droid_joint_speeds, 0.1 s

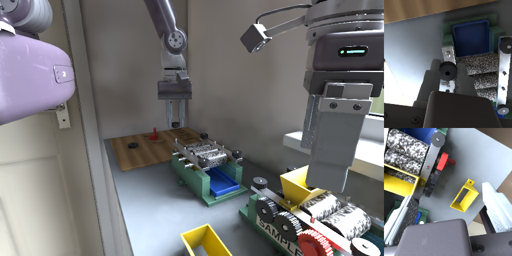R joints 19 33 10 114 1 23 35, 401 -303 211, 0 0 -100, -81 -58 0, 94. L joints -15 18 53 87 0 22 84, 394 101 156, 0 0 -100, 93 -36 -1, 23. Torso joints 882. Base. Camera 177 -414 304, 45 85 -28, 88 -47 0

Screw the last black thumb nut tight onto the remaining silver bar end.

[0.00, 0.00, 0.00, 0.00, 0.00, 0.00, 0.00, 0.00, 0.00, 0.15, 0.05, -0.09, 0.00, -0.11, 0.00, 0.85, 0.001, 0.000, 0.000, 0.00]
